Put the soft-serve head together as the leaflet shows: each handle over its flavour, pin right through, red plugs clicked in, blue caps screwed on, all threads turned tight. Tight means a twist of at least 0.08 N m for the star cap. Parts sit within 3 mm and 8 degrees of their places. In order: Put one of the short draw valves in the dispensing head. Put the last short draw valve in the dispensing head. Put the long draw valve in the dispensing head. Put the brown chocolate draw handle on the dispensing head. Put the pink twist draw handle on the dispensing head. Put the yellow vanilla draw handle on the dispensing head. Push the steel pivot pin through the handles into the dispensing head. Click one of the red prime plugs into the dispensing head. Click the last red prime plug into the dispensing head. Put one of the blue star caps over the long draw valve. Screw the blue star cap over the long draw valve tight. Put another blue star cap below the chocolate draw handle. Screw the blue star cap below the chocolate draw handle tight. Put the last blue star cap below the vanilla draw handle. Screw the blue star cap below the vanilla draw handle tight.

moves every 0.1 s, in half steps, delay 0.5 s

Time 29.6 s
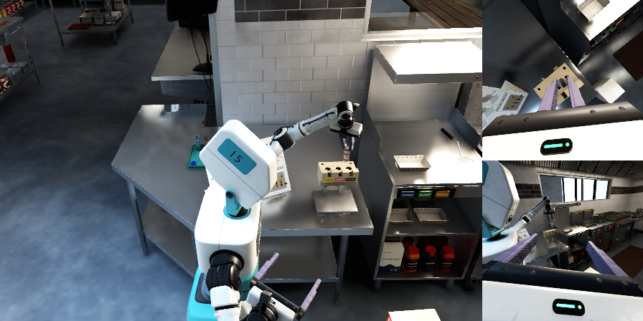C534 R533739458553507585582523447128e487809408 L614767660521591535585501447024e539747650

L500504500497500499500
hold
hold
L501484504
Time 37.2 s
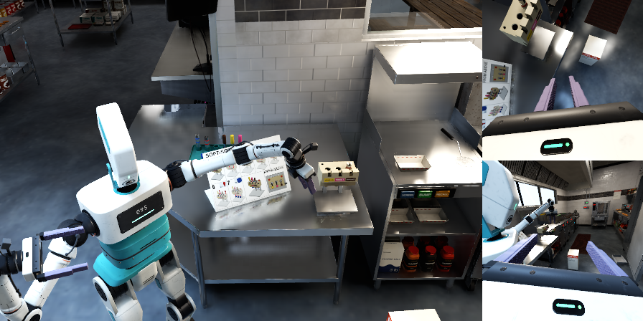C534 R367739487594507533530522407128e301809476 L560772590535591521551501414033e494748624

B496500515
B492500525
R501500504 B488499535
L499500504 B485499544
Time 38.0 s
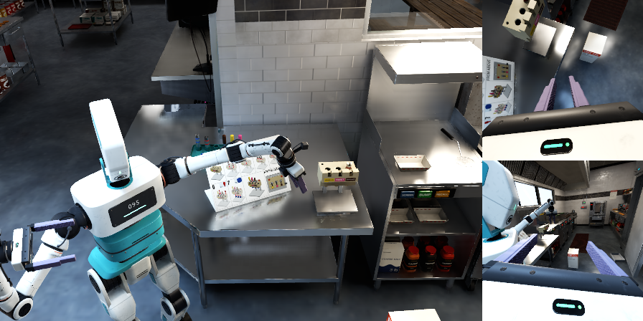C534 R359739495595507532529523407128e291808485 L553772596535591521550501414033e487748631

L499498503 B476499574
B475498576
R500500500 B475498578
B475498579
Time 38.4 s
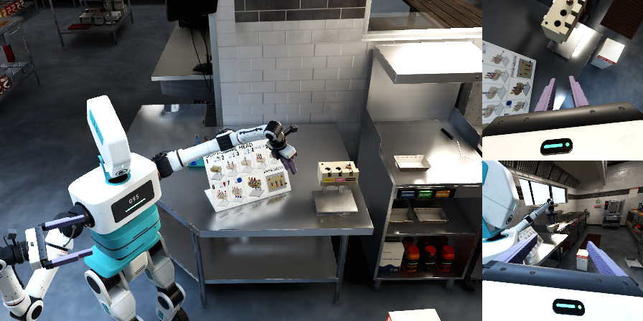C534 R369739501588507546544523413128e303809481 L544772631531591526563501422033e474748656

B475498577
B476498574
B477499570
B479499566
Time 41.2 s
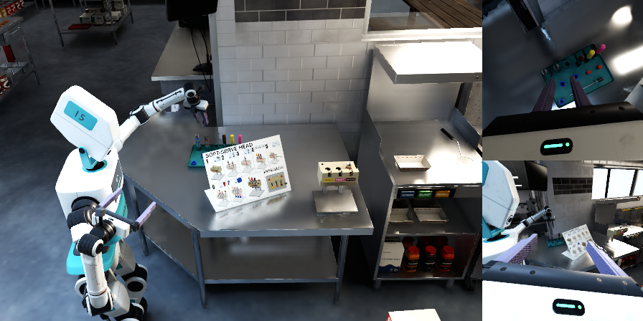C534 R398739545534507594591523466128e364808487 L436793773516592536591501458038e358758739

L506542517e497504499
L505522509500502500500e499500498
L501506502e499500498
Le497500499
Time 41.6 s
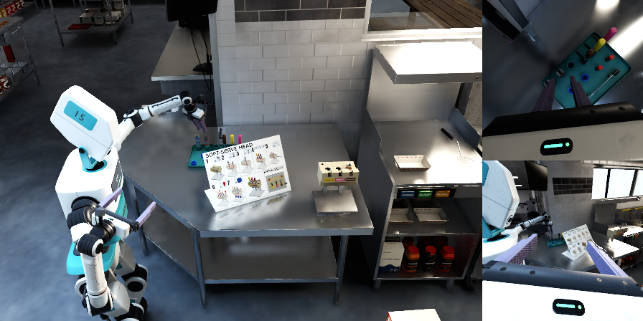C534 R398739546534507594591523466128e364808487 L433812785524593529576500435038e347766744

hold
hold
L506514504
L512530511
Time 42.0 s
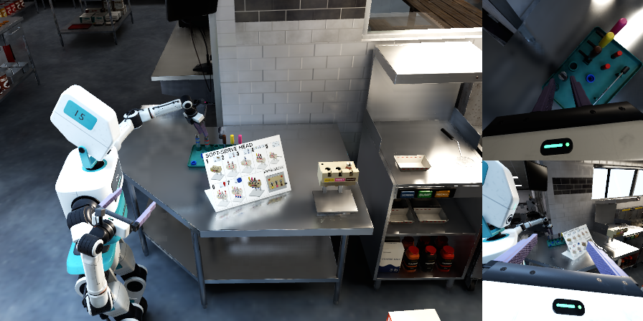C534 R398739545534507594591523466128e364808487 L433819789526593527573500431038e347767744

L514538512
L513538513
L509536510
L509530508
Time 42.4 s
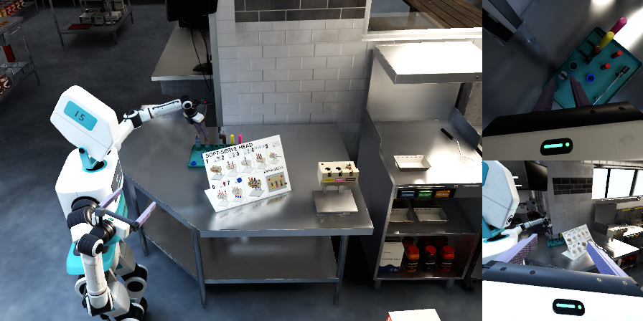C534 R398739545534507594591523466128e364808486 L433819789526593527573500431038e346767744

L506516504
hold
hold
L501500502500500500462
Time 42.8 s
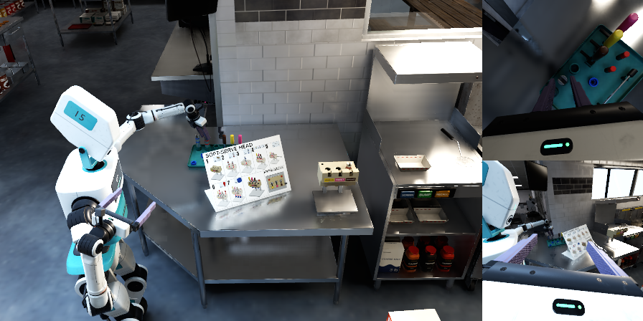C534 R398739545534507594591523466128e364808487 L436828792525593527573500431038e350769743

L501500502
hold
hold
hold
hold
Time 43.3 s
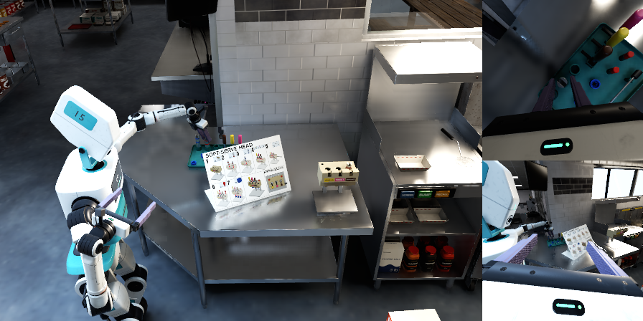C534 R398739545534507594591523466128e364808487 L437831792526593527573500431038e352770742

hold
hold
L500482500
L500462500
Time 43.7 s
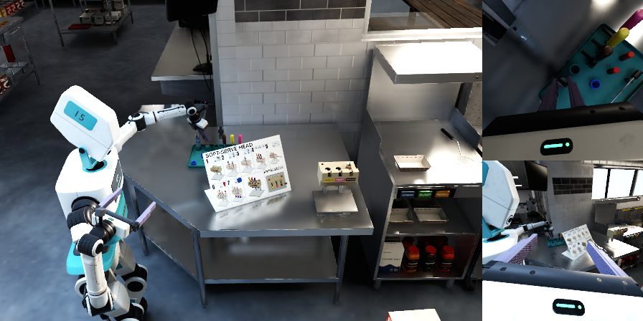C534 R398739545534507594591523466128e364808487 L437831793525593527573500431024e352770742

L499446498
L499436498
L497430497
L494430494
L489424487
L484416482e492474501
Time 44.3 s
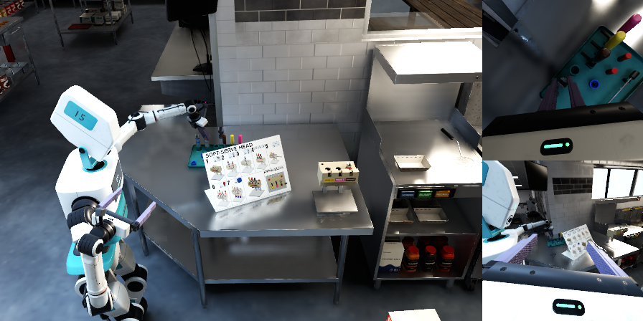C534 R398739546534507594591523466128e364808487 L437827793525593527573500431024e352769742

L480410477e487470500
L477408476
L477406476
L479406475
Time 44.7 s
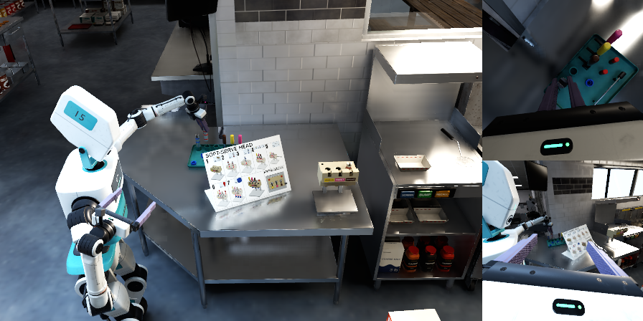C534 R398739546534507594591523466128e364808487 L436812792526593527573500431024e353765742

L479408475
L479408473
L479410475
L482418478
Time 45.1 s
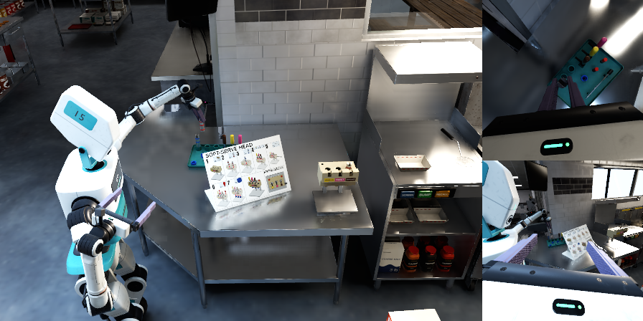C534 R398739546534507594591523466128e364808487 L433795788526593527573500431024e351759742

L486438483e506464485
L492460488
L496480495
hold
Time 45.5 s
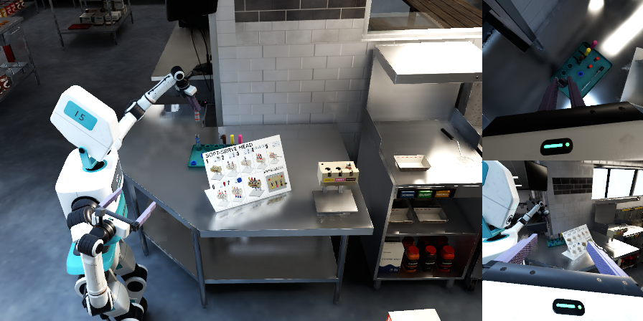C534 R398739546534507594591523466128e364808487 L428774782526593527573500431024e353753740

hold
hold
L499498498
B502500495
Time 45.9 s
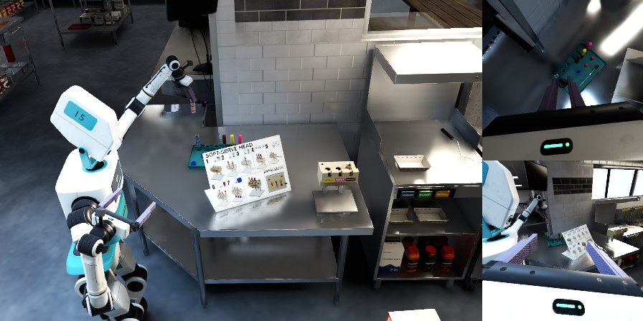C534 R398739545534507594591523466128e364809487 L424758778526593527573500431024e355745737

B506500486
B511500476
L506500498 B515500468
B518499459
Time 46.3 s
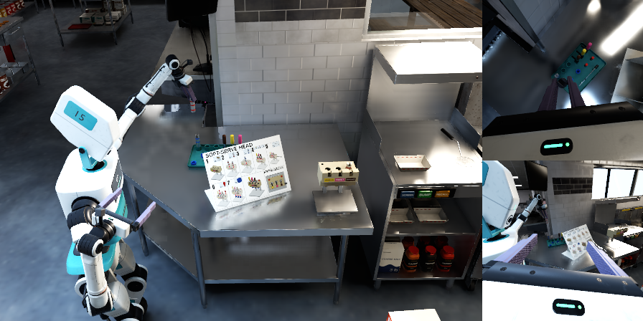C534 R398739546534507594591523466128e364808487 L424757777525593527573500431024e356745737

R499500498 B521499451
L501498497 B525499443
B528498437
L503500497500502500500 B530498432
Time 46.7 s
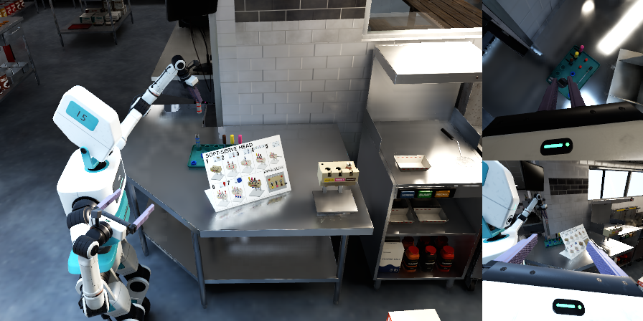C534 R398739542539507592589522461128e361808485 L436757772527593526569500428024e363745736

B532498428
R497500499 B533498424
B534497422
B534497421
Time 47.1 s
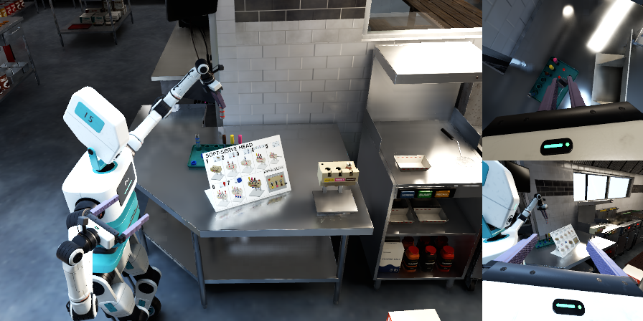C534 R396739532551507586583522449128e352808481 L466757755530593522558500419024e391744728

B534497422
B534498423
B533498426
B531498430
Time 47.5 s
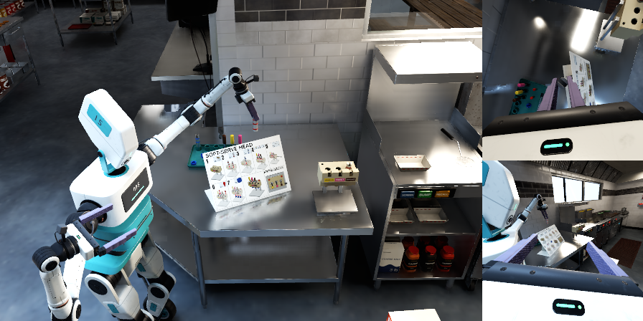C534 R392739518569507572570522432128e338808477 L510757719534593514538500408024e431744710

L498498501499500498500 B528498434
B526499440
B523499447
B520499455
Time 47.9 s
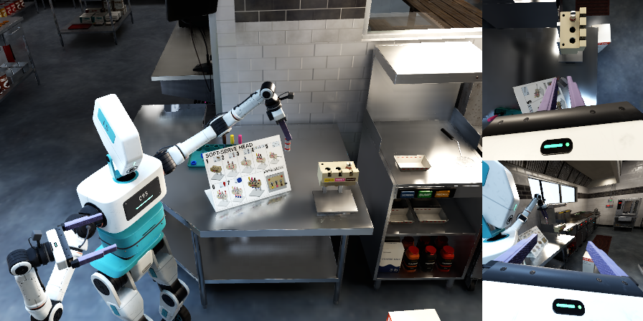C534 R382739501586507551549523416128e321808477 L550757663537593505512500401024e468744680

R500500500 L499498503 B516499463
B512500471
R501500502 B508500481
L499498504 B504500491
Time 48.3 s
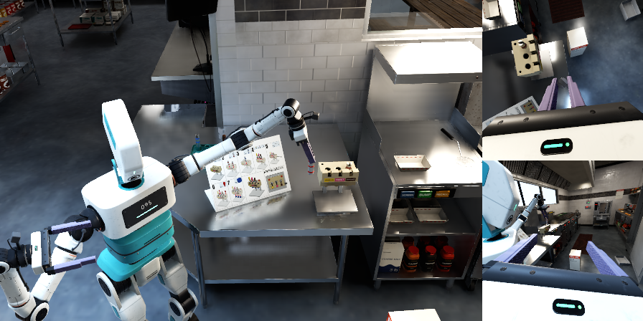C534 R374739492593507535533523408128e307808480 L568757622538593498494500400024e492745649

L499498504 B504500502
B510500514
R502500499 B520501528
L504504499 B530501542
